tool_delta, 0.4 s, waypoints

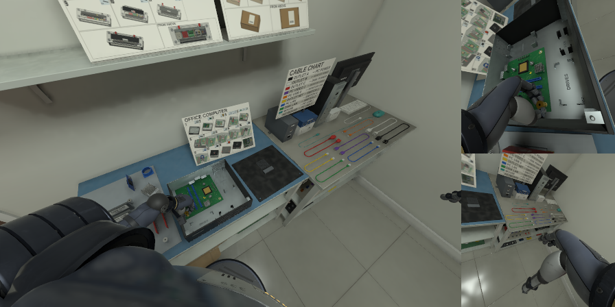R 513 354 107, 0 100 0, 37 0 93, 96, tips 15 -12 123, 21 106 124, 4 106 125, -13 107 122, -28 104 102. L -211 743 260, -13 98 -17, -57 -21 -79, 12, tips 16 -33 124, 23 -60 125, 6 -60 124, -10 -40 64, -21 -39 58. Base. Camera 787, 0 76 65, 100 0 0

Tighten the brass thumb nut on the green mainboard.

R500500500500500500500 L501499500501477609488t504464481i497517493m499516492r500500496l500500496 B500500500
